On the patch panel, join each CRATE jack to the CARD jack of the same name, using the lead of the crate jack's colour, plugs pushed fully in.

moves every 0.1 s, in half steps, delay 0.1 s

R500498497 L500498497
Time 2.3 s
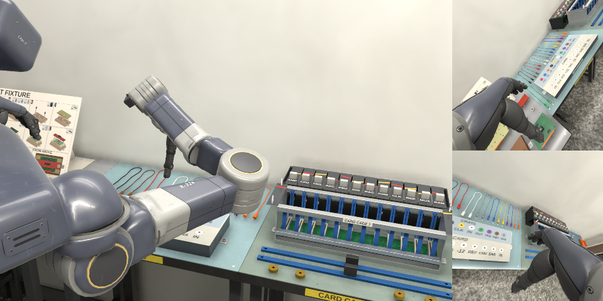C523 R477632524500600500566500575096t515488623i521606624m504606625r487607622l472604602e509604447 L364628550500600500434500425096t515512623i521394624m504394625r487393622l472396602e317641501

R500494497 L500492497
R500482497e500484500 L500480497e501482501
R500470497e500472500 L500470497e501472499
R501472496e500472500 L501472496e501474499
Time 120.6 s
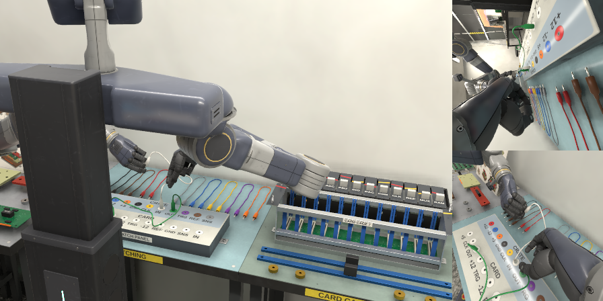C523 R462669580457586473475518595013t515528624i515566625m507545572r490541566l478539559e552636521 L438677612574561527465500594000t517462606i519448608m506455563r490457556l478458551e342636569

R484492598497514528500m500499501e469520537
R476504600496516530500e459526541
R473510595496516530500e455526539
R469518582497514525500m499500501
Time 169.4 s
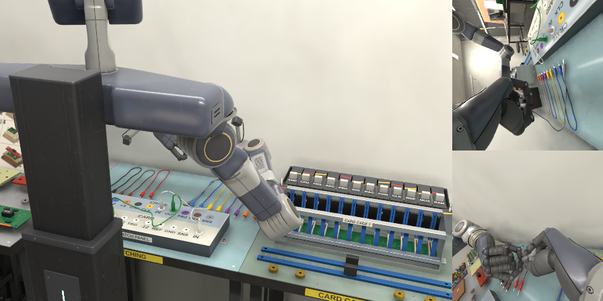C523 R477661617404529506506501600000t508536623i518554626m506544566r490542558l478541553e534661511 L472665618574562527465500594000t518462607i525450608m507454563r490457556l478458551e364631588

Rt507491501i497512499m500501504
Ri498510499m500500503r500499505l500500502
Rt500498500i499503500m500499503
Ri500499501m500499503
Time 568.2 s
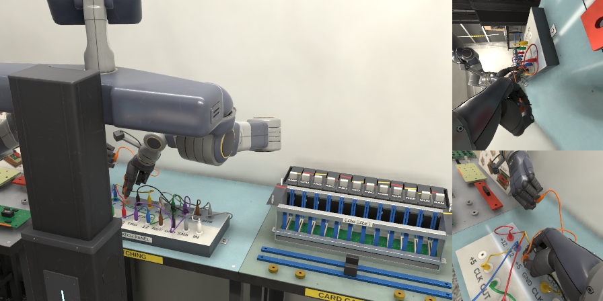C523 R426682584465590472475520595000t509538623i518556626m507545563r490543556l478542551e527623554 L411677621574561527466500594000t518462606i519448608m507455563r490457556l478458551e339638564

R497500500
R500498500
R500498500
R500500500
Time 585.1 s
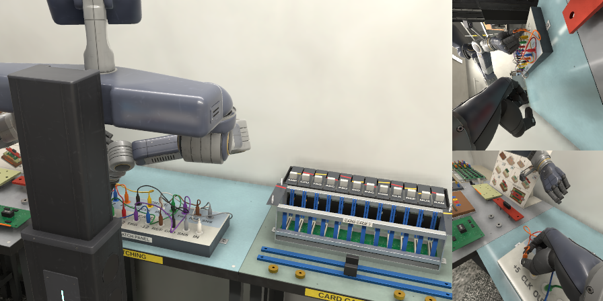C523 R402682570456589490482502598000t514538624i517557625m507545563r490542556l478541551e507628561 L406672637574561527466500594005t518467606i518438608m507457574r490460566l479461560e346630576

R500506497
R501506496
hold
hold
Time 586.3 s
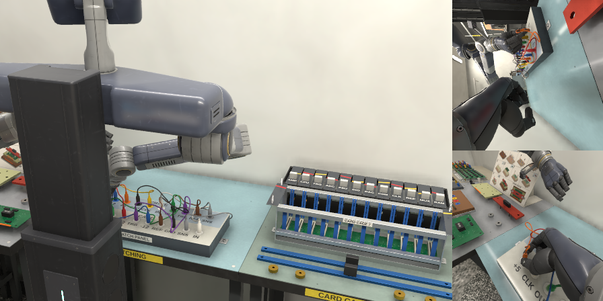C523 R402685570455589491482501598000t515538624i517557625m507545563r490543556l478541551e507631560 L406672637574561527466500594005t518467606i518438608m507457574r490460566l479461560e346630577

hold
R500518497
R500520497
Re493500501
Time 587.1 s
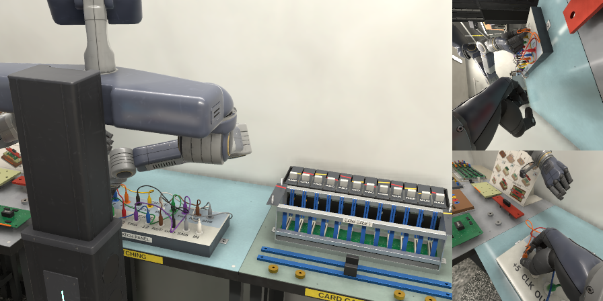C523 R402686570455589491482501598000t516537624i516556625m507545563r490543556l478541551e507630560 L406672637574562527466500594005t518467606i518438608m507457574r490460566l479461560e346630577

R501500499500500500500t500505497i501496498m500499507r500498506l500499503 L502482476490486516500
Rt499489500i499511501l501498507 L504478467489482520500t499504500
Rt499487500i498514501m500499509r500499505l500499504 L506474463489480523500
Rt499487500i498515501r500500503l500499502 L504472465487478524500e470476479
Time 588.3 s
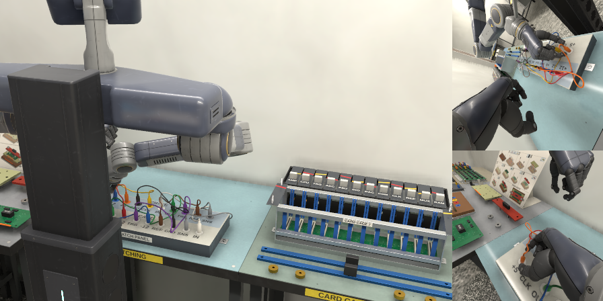C523 R403681570455589491482501598017t515524624i515570626m507543574r490540567l478539560e508629560 L406660616525594525426501568017t517475606i517430608m507457574r490460566l479461560e330618565

R551424503e551446500 L506488460482476515500
R564428502500500497500 L504490459480474514500e489472491
R579444497501500493500 L504490459480472511500e489474489
R592462490503500492500 L504492456482472510500
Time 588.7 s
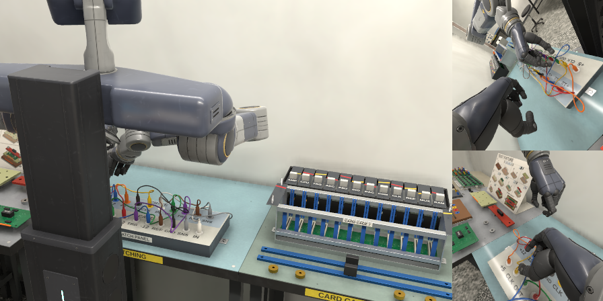C523 R413667571455589491482500598017t515524624i515570626m507543574r490540566l478539560e519618560 L406658609511598516416501554017t517475606i517430608m507457574r490460566l479461560e328612563

R596476486503500492500 L503494458483474508500
R599484486501500490500e588464447 L503496460484476510500
R599488486500500489500e586454440 L503498469487480507500
R600488485501500490500e579450427 L503498480492488503500
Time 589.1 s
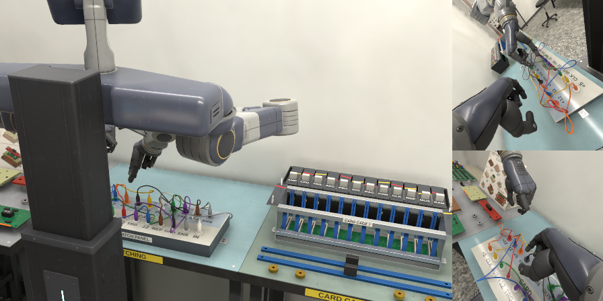C523 R437660569463592493482500598017t515524624i515570626m507543574r490540566l478539560e537609551 L406657599501600503406500535017t517475606i517430608m507457574r490460566l479461560e325608559

R599486486503500489500 L501498490496494501500
R599486486503500489500
R599488483501500490500
R599488483501500490500e553440383
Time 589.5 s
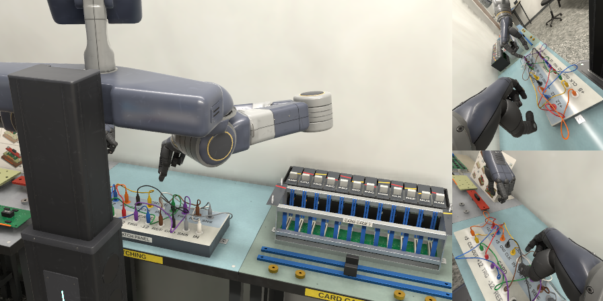C523 R459658566470595495483500598017t515524624i515570626m507543574r490540566l478539560e555599532 L406657597500600500405500531017t517475606i517430608m507457574r490460566l479461560e325607558

R599486486503500489500e537438379
R598486488503500489500e530468371 L500498497
R592488488501500490500e519480377
R583490488501500490500e509486390
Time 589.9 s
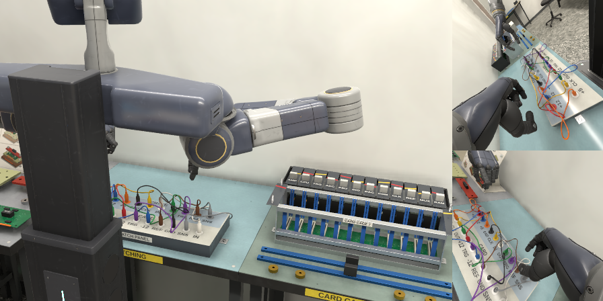C523 R481655564478597497483499598017t515524624i515570626m507543574r490540566l478539560e564589505 L406657597500600500405500531017t517475606i517430608m507457574r490460566l479461560e325607558

R569492490500500492500e503500412
R550492493500500494500e499504439
R527496496501500496500e497500472
hold
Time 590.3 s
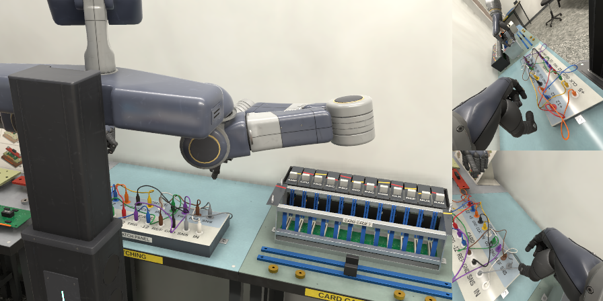C523 R495653562482598497483500599017t515524624i515570626m507543574r490540566l478539560e565588485 L406657597500600500405500531017t517475606i517430608m507457574r490460566l479461560e325608558

hold
hold
hold
hold
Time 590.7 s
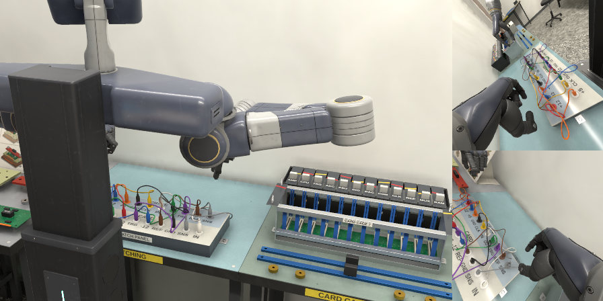C523 R495654562483599498483500599017t515524624i515570626m507543574r490540566l478539560e565588484 L406657597500600500405500531017t517475606i517430608m507457574r490460566l479461560e325607558

hold
hold
hold
hold
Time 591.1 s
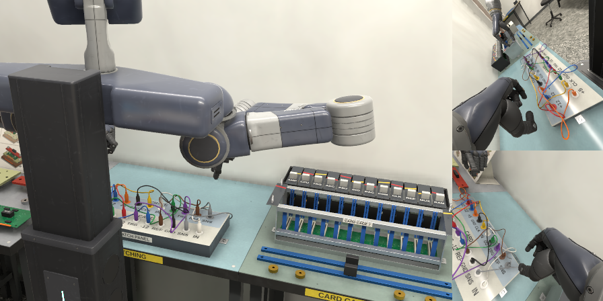C523 R495654562483599498483499599017t515524624i515570626m507543574r490540566l478539560e565588484 L406657597500600500405500531017t517475606i517430608m507457574r490460566l479461560e325607558

hold
hold
hold
hold
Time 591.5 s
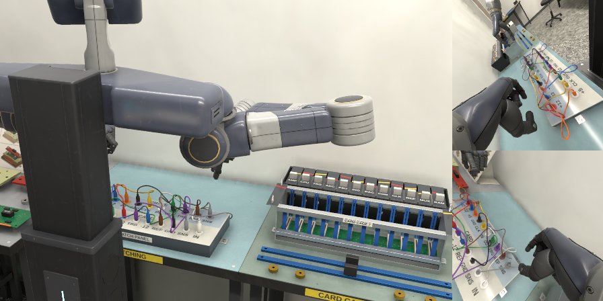C523 R495654562483599498483500599017t515524624i515570626m507543574r490540566l478539560e565588484 L406657597500600500405500531017t517475606i517430608m507457574r490460566l479461560e325607558

done
